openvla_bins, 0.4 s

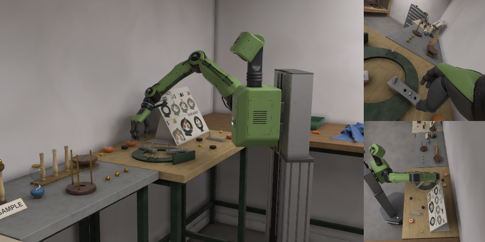R -201 76 2119, -1 98 19, -63 14 -77, 44, tips 14 17 125, 26 75 127, 6 76 126, -10 40 65. Base. Camera 537, 1 -98 -18

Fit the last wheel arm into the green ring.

133 126 118 131 120 122 138 129 128 128 126 128 128 128 130 128 128 128 128 128 128 128
